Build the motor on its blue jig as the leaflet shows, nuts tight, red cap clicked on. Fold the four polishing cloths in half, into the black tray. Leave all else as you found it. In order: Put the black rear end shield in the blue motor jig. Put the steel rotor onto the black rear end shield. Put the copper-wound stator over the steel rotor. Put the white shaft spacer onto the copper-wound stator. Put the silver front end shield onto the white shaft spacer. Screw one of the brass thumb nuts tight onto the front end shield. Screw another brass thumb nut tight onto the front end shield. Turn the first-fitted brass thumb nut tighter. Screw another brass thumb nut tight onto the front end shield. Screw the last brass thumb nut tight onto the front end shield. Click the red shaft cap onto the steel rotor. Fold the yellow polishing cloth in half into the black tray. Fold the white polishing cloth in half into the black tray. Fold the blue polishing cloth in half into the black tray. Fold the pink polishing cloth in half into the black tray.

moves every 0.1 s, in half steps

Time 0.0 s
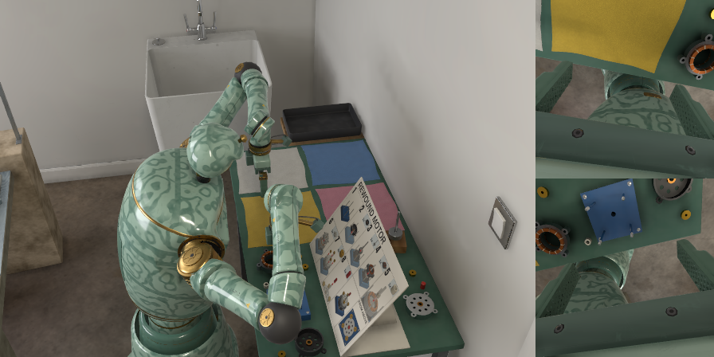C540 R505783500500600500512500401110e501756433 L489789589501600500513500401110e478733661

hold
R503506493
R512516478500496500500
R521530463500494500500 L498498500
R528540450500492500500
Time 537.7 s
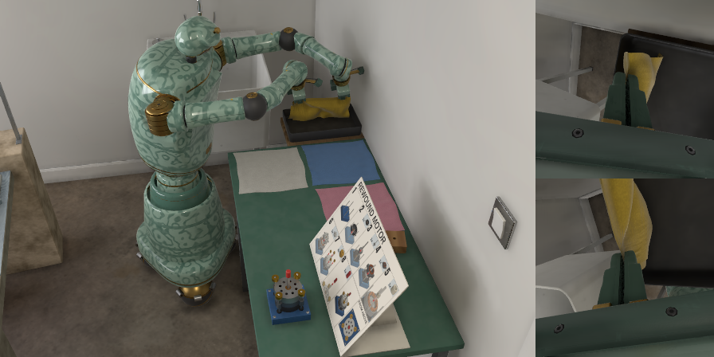C540 R526812745512588546512544411002e481762658 L569812753512588546512544411002e514760782

R502518476 L502518476502500498500
R501516474502500500500 L503516474
R501516474504502501500 L501514474502500500500
R503516474 L501516474502500500500
R503516474502500498500 L503518474504502499500
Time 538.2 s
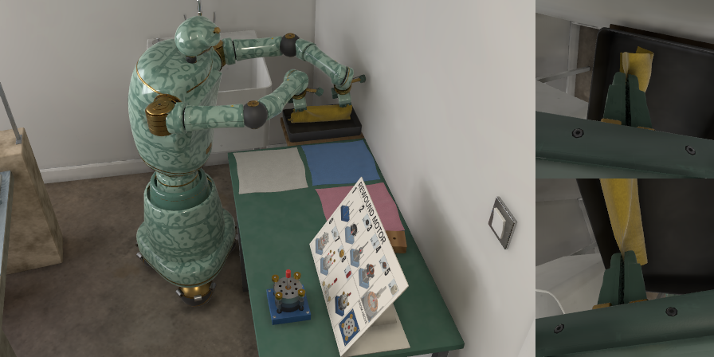C540 R526817738512587548511546412002e481765651 L570817746512587547512546412002e515763774

R503516474502500498500 L503516474
R500518476504500501500 L503516474502500498500
R502518476504500501500 L502518476504500499500
R502518476 L502518478
R502518478504500499500 L502516476502502498500
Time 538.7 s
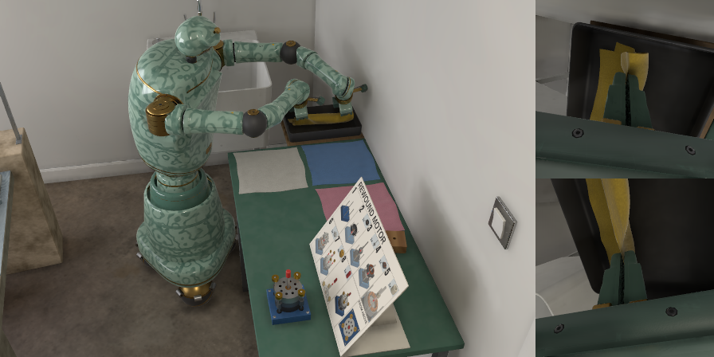C540 R527822731513586550511549413002e481769644 L571822740513586550512549414002e515767765

R502518478 L500518476502502498500
R500520476504500501500 L500520476504500501500
R502520476 L502520478504500501500
R502520478502500500500 L502520478
R502520480502500498500 L502520480502500498500
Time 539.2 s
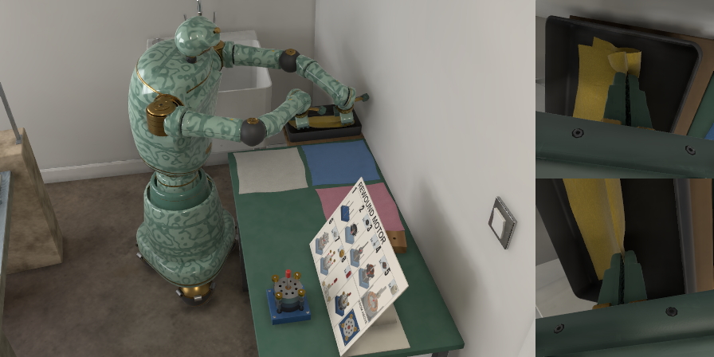C540 R528827725513584552511551415002e479774637 L572827733513584552511551415002e514771756

R501516486 L501516484502500498500
R500510488502502500500 L500510488
L499504494
hold
hold
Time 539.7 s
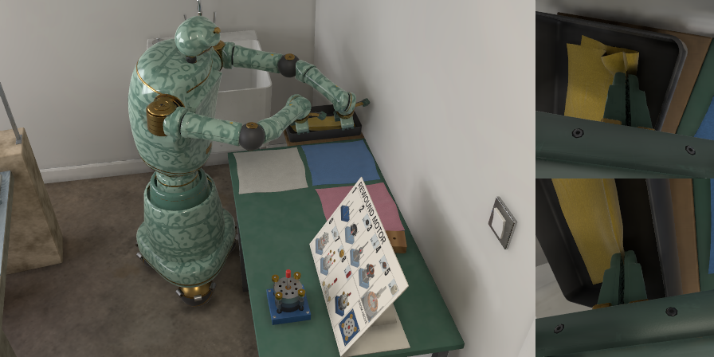C540 R528830722513584553511552415002e479776635 L572830731514584553511552415002e513773752

R500500500500500500513 L500498500500500500513
hold
hold
R498498502
R498496500
R497492495 L496492497
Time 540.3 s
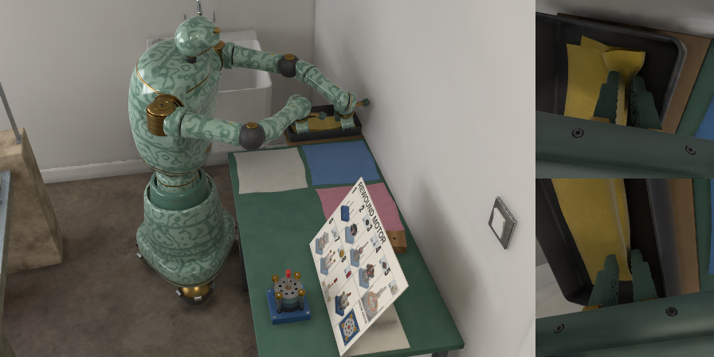C540 R528830722513584553511552415015e479776635 L572830731513584553511552415015e513773751

R498484491 L496484491
R496476487 L497474485
R495470483 L495470483
R493468480 L493468482
R493470482498498500500 L493468484498500502503
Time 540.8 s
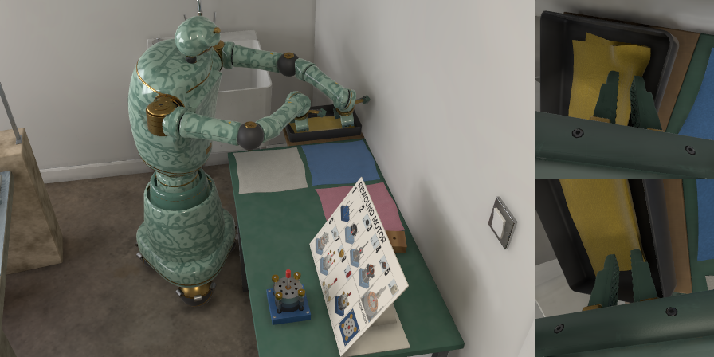C540 R528824719513584553511552415015e478772631 L571824727513584553511552415015e513770749

R490470490492498501500 L492468490492498501500
R488468498486498501506 L490468498487498502503
R487468504482498501500 L489466504484498501500
R487468504482498501505 L489466504481498503505
R487468502481498503500 L489466504481498503500
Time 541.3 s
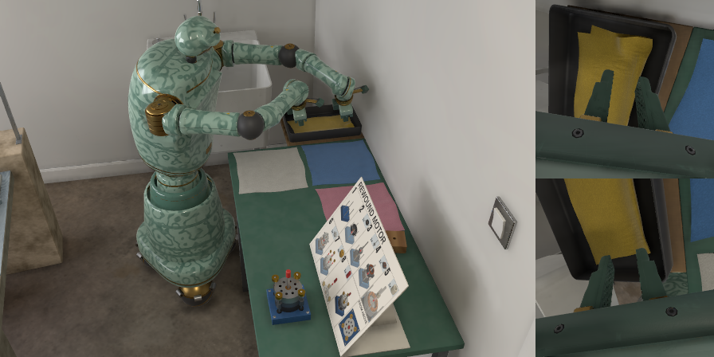C540 R525816718512590543512542410026e479762633 L569815726512590543512541410026e515764757

R487466502481498503504 L487468504481498503504
R487466502482498501500 L487466504482498501500
R487468502482498501505 L489468502484498501505
R489474502486500501500 L492474501486498501500
R492482501490500500500 L494482501489500502500
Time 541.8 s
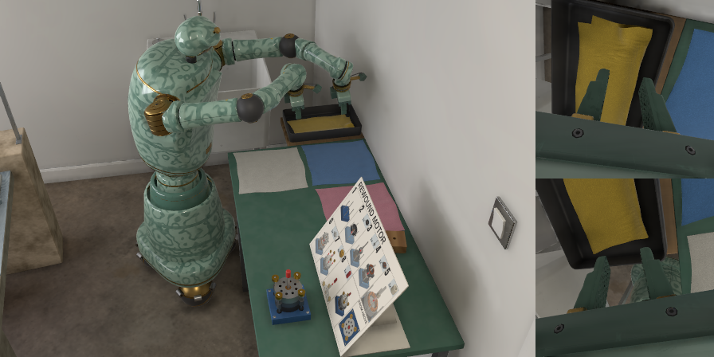C540 R522807718510595528512527404035e478751641 L566807726510595528513527404035e515759767

R496490501 L496490501496500501500
hold
hold
hold
L501508504496500501493
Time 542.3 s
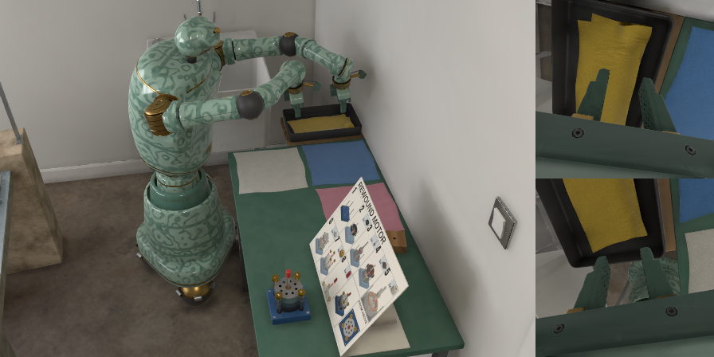C540 R522806718510596526513525404035e478750642 L566806727510596526513525404035e515758768

L505518507492500501487
L510528510488500500500
L514534513486500499493
L514536513484500501500
L512536512484500501494
